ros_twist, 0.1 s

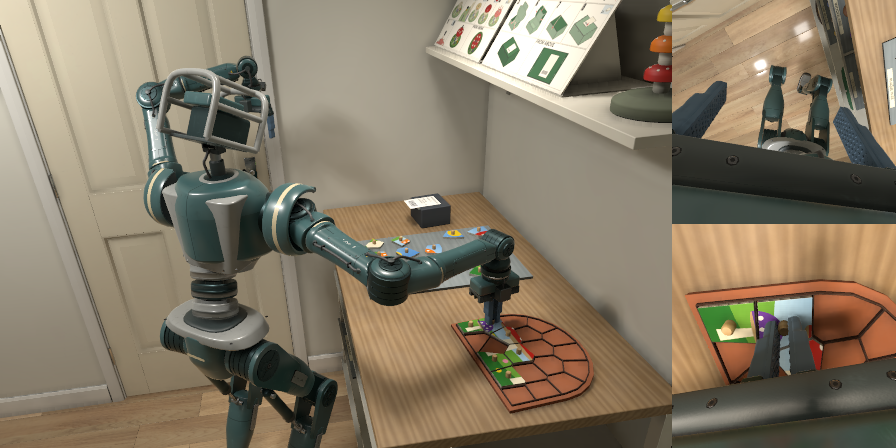R 200 -676 34, -1 -1 -100, 76 -65 0, 11. L 385 159 388, 0 0 -100, 0 -100 0, 110. Base. Camera -866 -915 834, 76 48 -44, 51 -86 -7

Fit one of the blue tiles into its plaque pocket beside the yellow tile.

right_twist: {linear: {x: 0.000, y: 0.000, z: 0.010}, angular: {x: 0.00, y: 0.00, z: 0.00}}
right_gripper: {position: 0.025}
left_twist: {linear: {x: 0.000, y: 0.000, z: 0.000}, angular: {x: 0.00, y: 0.00, z: 0.00}}
left_gripper: {position: 0.110}
cmd_vel: {linear: {x: 0.000, y: 0.000}, angular: {z: 0.00}}
